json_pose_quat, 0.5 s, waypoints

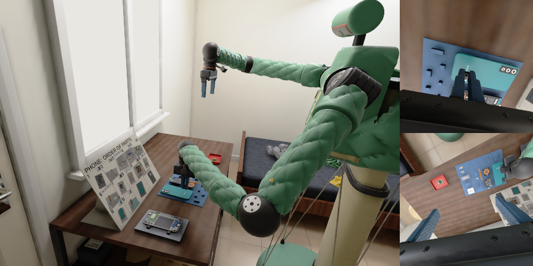R 681 81 504, 0 0 -100, 0 100 0, 110. L 673 324 69, 0 0 -100, 99 12 0, 8. Camera 262 1160 720, 36 -86 -36, -91 -41 6
{"right": {"position": [0.681, 0.081, 0.504], "rotation": [0.001, 0.000, -1.000, 0.001], "gripper": 0.110}, "left": {"position": [0.673, 0.324, 0.069], "rotation": [0.001, 0.665, 0.747, 0.000], "gripper": 0.008}}

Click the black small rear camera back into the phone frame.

{"left": {"position": [0.692, 0.516, 0.066], "rotation": [0.000, 0.659, 0.752, -0.001], "gripper": 0.000}}
